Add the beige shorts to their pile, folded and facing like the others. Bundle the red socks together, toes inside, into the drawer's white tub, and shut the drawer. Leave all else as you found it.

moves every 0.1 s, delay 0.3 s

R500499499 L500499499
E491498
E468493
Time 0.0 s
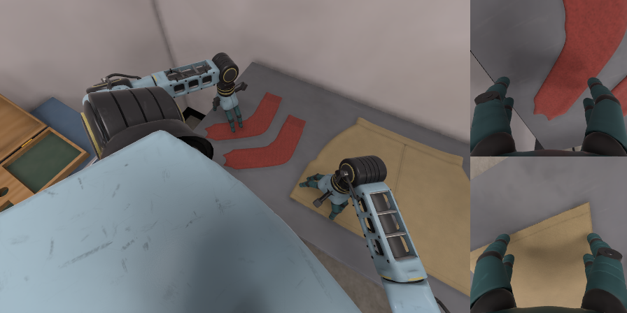C563 R572652284500600500441500581112t519434631i519566631m481566631r481434631e579602208 L494649366500600500559500419111t519566631i519434631m481434631r481566631e431584323 E554563

E435487
E402480
E377475
R500500498 L500499498 E366472
E369473
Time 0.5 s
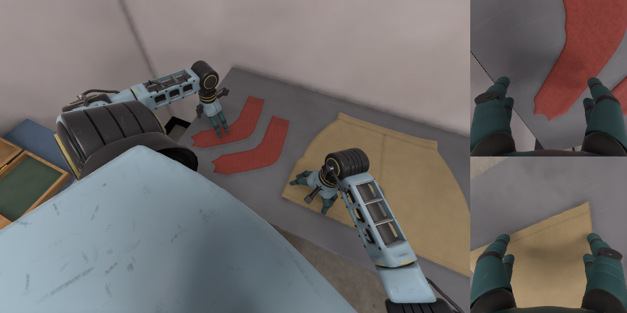C561 R563653294500600500428500570112t519434631i519566631m481566631r481434631e581602220 L471650363500600500571500430111t519566631i519434631m481434631r481566631e417585310 E545561

E388477
E419483
hold
hold
hold
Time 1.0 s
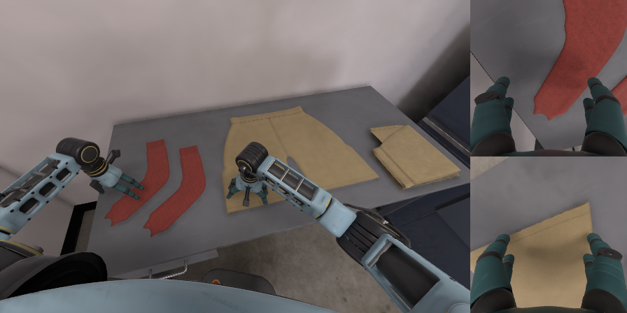C553 R509656316500600500401500511112t519434631i519566631m481566631r481434631e569605269 L395653313500600500599500489111t519566631i519434631m481434631r481566631e385588238 E506553

hold
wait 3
E505504
E525520
E554541
E577558
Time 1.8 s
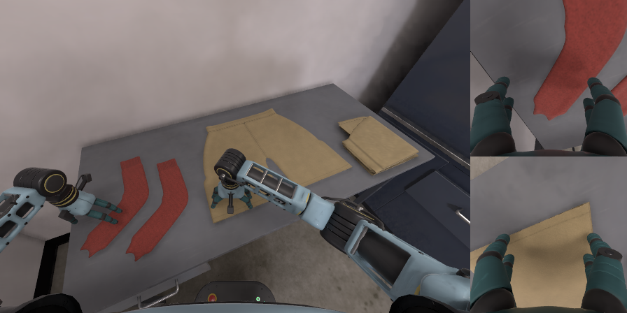C552 R499657316500600500400500500112t519434631i519566631m481566631r481434631e564606276 L386654301500600500600500500111t519566631i519434631m481434631r481566631e384589225 E500552

E582561
E563547
hold
hold
hold
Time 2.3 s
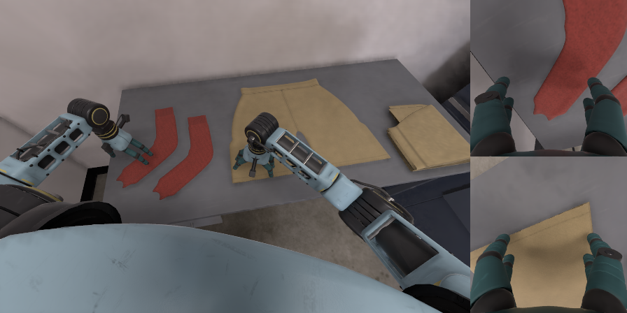C564 R523652316500600500404500527112t519434631i519566631m481566631r481434631e575601260 L410649332500600500596500473111t519566631i519434631m481434631r481566631e388584259 E516563

hold
hold
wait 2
E491497
E468488
E436474
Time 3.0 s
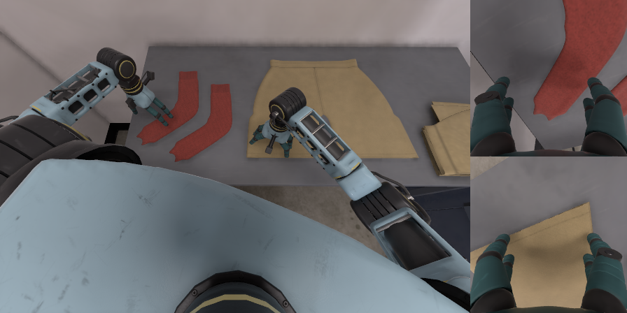C569 R534650314500600500408500539112t519434631i519566631m481566631r481434631e579599252 L424647344500600500592500461111t519566631i519434631m481434631r481566631e393582275 E523569

E403461
E377451
E363445
E364445
E379451
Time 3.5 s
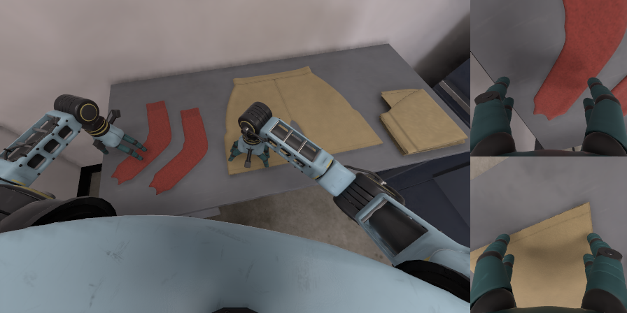C562 R509652318500600500401500511112t519434631i519566631m481566631r481434631e569602271 L395650316500600500599500489111t519566631i519434631m481434631r481566631e385584240 E507562

E406462
E441477
hold
hold
hold
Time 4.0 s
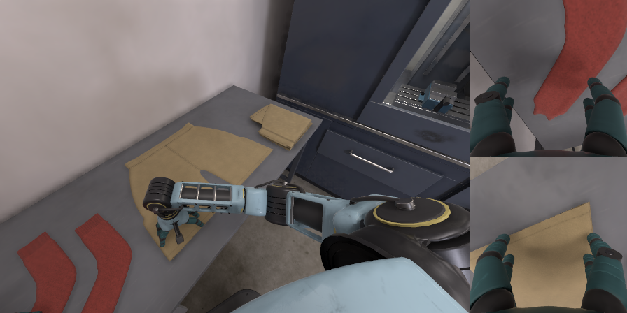C547 R454658301500600500414500449112t519434631i519566631m481566631r481434631e530608300 L364656230500600500586500551111t519566631i519434631m481434631r481566631e401590164 E469547

hold
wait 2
R499494499500496500500t500504500i500496500m500496500r500504500 L501494503500496500500t500495500i500505500m500505500r500495500
R497488498500493500500t500512500i500488500m500488500r500512500 L501489507500493500500t500488500i500512500m500512500r500488500
R495483498500490500500t500512500 L500484510500490500500t500488500i500512500m500512500r500488500
R495481497500488500500t500511500i500489500m500489500r500511500 L500482512500488501500t500489500i500511500m500511500r500489500
